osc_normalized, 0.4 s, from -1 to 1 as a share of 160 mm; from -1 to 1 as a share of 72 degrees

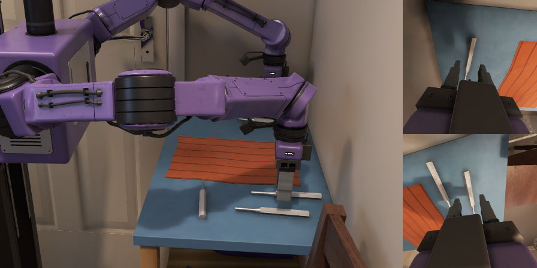R 585 -182 845, -1 0 -100, -11 -99 0, 44. L 621 327 851, 0 0 -100, -18 -98 0, 44. Base. Camera 402 -1087 1377, 1 91 -41, 100 0 2

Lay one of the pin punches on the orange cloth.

[0.001, -0.006, -0.232, 0.000, 0.000, -0.003, 0.06, 0.000, 0.000, 0.000, 0.000, 0.000, 0.000, 0.07, 0.000, 0.000, 0.000]
